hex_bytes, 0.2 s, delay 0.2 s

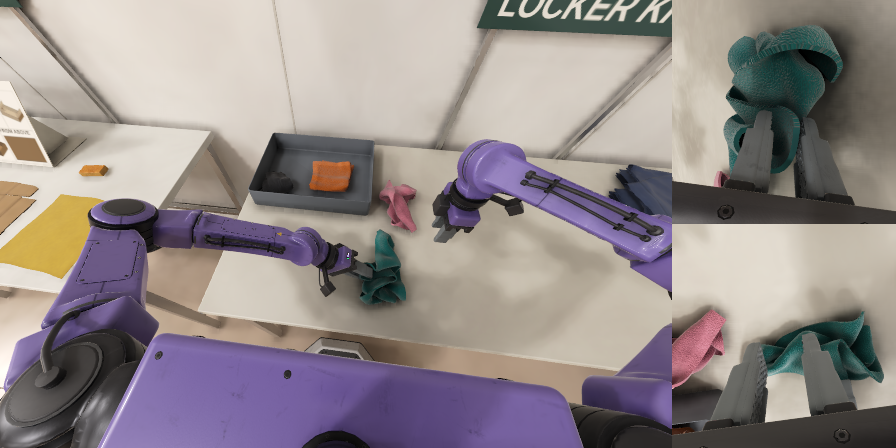R 253 473 284, 0 100 0, -12 0 -99, 31. L 80 621 232, 76 64 -9, -64 77 8, 22. Base. Head 7 57. Camera 1484, 0 84 54, 100 0 0

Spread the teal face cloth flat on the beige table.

800800800800800800ABB800800800800800800D77800800800800800
